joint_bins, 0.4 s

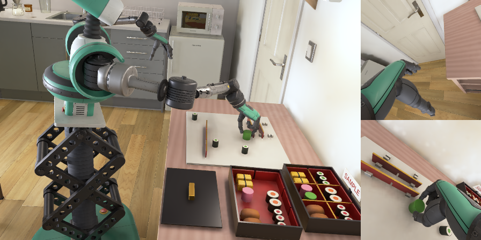R joints 93 41 -97 80 53 -66 75, 654 -241 45, 0 0 -100, 91 -42 0, 18, tips 15 23 124, 15 69 125, 6 44 73, -10 41 65, -21 39 59. L joints 65 96 -42 132 75 -75 50, 423 339 211, 0 0 -100, -98 -18 0, 96, tips 15 12 123, 21 -106 124, 4 -106 125, -13 -107 122, -28 -104 102. Torso joints 251. Base. Camera -73 -1354 689, 32 85 -43, 95 -32 7

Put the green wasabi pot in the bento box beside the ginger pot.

132 130 131 131 131 122 124 9 128 129 128 128 127 128 128 128 125 128 128 126 129 128 126 128 128 128 128 128 128 128 255 128 128 128 128 128 128 128 128 128 128 128 128 128 128 128 128 128 128 128
